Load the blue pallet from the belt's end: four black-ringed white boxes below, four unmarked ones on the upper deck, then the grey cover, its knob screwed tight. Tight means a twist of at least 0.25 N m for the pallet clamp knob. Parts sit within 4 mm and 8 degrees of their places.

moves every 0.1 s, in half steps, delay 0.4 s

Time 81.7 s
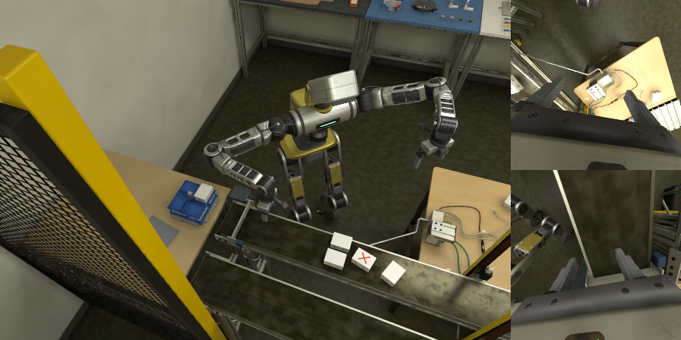C553 R491843445500600501460501409069e434796488 L651801475500600500594500534110e668764542

R599506453
R599506453
R598508455498498499500
R597508452
R597506452
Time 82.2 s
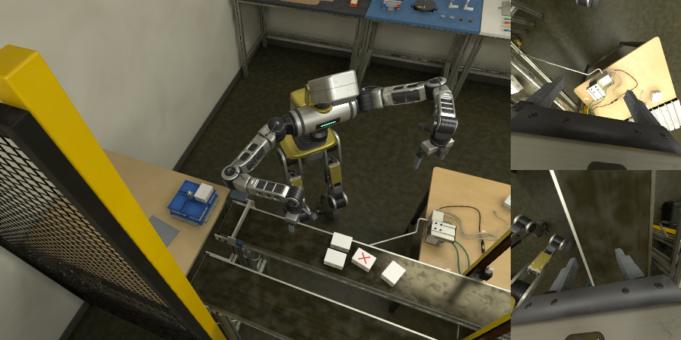C553 R516844434500600501460501409069e451801469 L651801475500600500594500534110e668764542

R599506453
R596506454
R582506461
R562504469
R534502482
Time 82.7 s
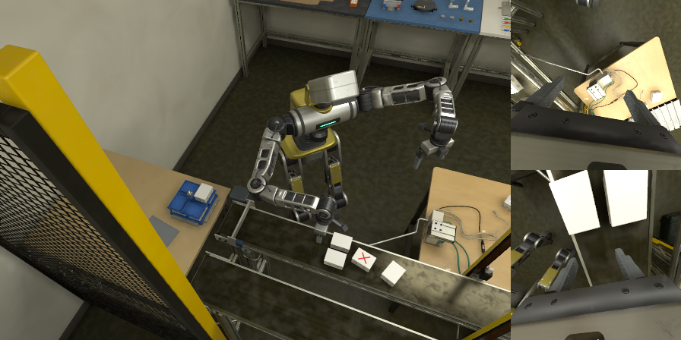C553 R543846421500600501460501408069e478804455 L651801475500600500594500534110e668764542

R510502492
hold
hold
R502510511500498500500
R506522521500496500500
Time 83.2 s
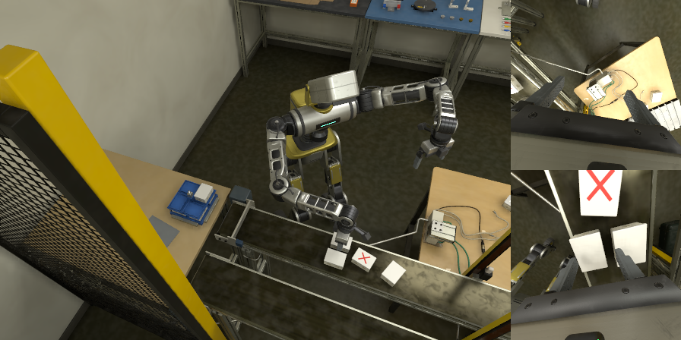C553 R560847413500600501460501408069e500802452 L651801475500600500594500534110e668764542

R503532517
R502534508
R501528503
R500520500
R500510500
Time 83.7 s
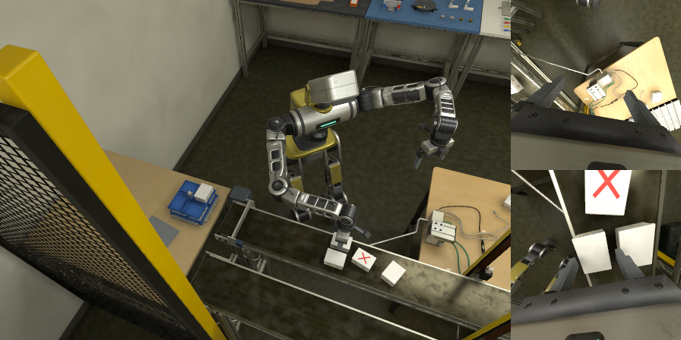C553 R561852416500600500462500408069e499804452 L651801475500600500594500534110e668764542

hold
R500500500
hold
R500500500500500500481
hold
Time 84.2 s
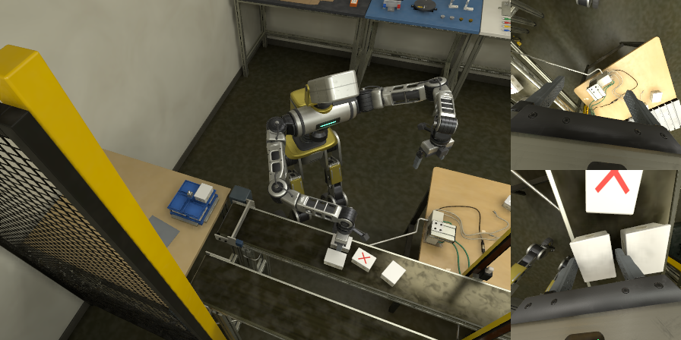C553 R561856417500600501462501408069e499807452 L651801475500600500594500534110e668764542

hold
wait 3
R489472505
R473444511
R446440524
R419454538
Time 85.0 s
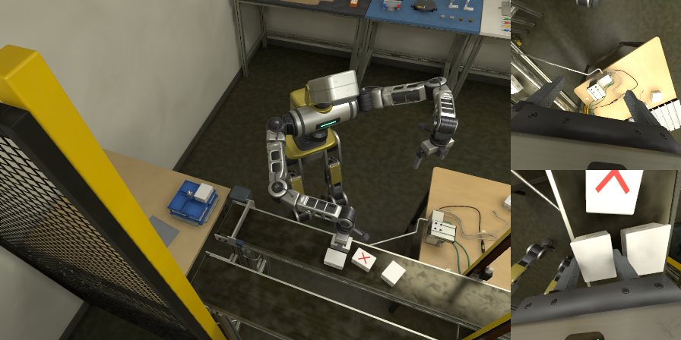C553 R561856417500600500462500408059e499807452 L651801475500600500594500534110e668764542

R406466543
R402476545
R401484547
R398488547
R398488547
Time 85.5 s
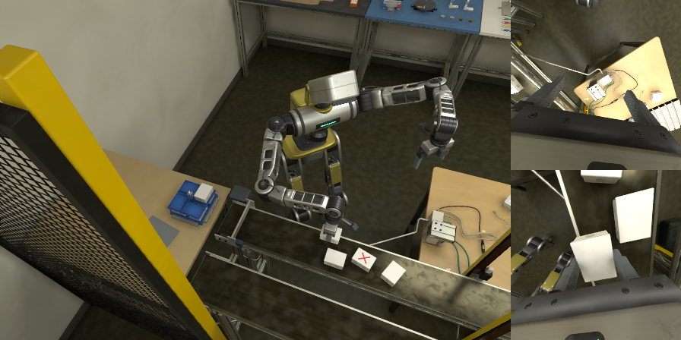C553 R544843424500600500462500408059e480803454 L651801475500600500594500534110e668764542

R401486547
R401488547502502501500
R398488547
R398486547
R401488547
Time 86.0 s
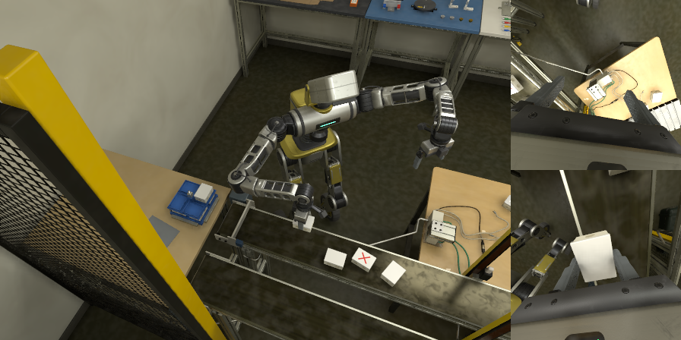C553 R520839435500600500462500408059e458801464 L651801475500600500594500534110e668764542

R401488547
R399488546
R399486546
R401486547500502500500e469472614
R401486547e481482610
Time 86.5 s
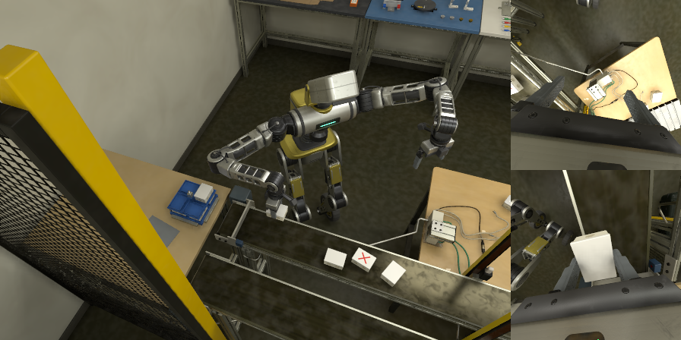C553 R492836448500600500461500408059e436796486 L651801475500600500594500534110e668764542

R401486547e491484607
R399488546
R401488544
R401486544
R399486546
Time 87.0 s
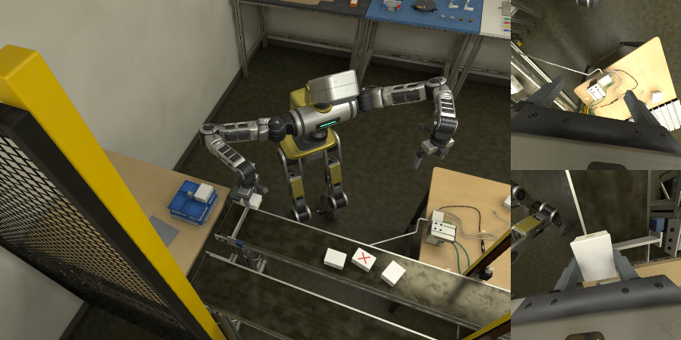C553 R461832462500600500460500408059e425787524 L651801475500600500594500534110e668764542

R401486547e515500560
R402486545e514502551
R401488544501502503500e512504539
R399488546
R401490547
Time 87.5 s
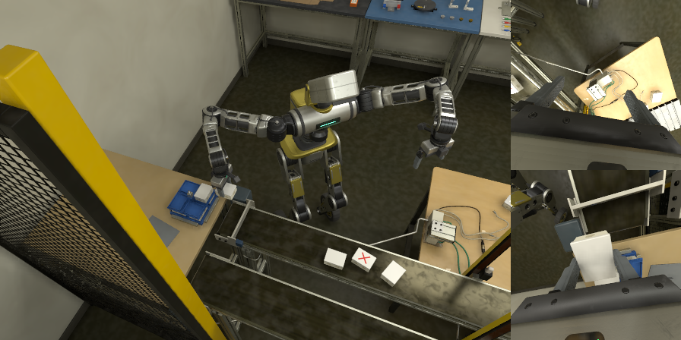C553 R436829473501600500460500408059e427784542 L651801475500600500594500534110e669764542

R401496547500500500500
R402508545
R407522541
R432538529e498514499
R461548515e497522498
